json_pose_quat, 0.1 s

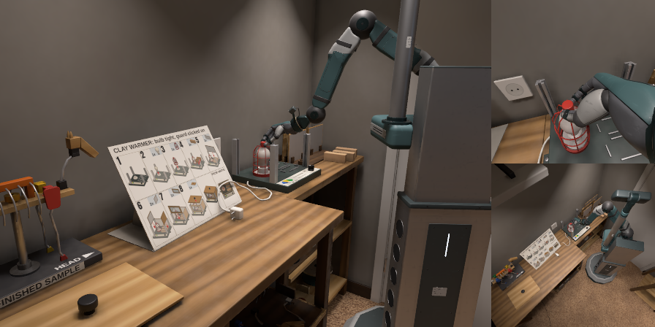R 206 594 152, -35 66 -67, 88 47 -1, 7, tips 19 33 124, 17 65 125, 7 45 62. Base. Camera -1247 591 471, 96 6 -27, 6 -100 0
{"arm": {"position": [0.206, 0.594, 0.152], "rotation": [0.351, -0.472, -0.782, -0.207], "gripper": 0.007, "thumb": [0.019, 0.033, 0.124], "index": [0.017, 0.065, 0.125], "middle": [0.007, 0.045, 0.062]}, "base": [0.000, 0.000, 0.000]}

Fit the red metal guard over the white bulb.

{"arm": {"position": [0.207, 0.595, 0.148], "rotation": [0.349, -0.475, -0.783, -0.200], "gripper": 0.000, "thumb": [0.019, 0.062, 0.111], "index": [0.020, 0.036, 0.113]}}
